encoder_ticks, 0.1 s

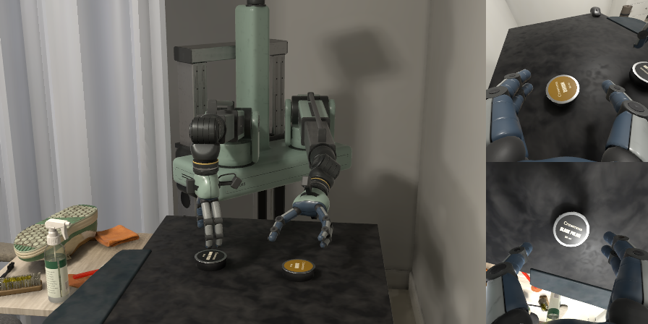R joints 42 101 221 0 -101 -21, 520 -588 83, 0 0 -100, 94 -34 0, 109, tips 0 -63 146, 12 63 147, -12 63 147. L joints -39 88 240 38 -31 39, 672 -437 78, 45 -78 -44, -89 -45 -12, 109, tips 0 63 145, 12 -62 147, -12 -62 147. Torso joints 535. Camera 1721 -1382 662, -77 58 -27, 60 80 -1
2521,3197,221,2046,898,1804,109,0,-63,146,12,63,147,-12,63,147,1603,3052,240,2482,1691,2494,109,0,63,145,12,-62,147,-12,-62,147,535

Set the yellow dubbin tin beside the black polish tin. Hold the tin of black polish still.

2521,3205,222,2045,891,1804,109,0,-64,146,12,63,147,-12,63,147,1603,3060,240,2475,1685,2502,109,0,64,145,12,-62,147,-12,-62,147,522
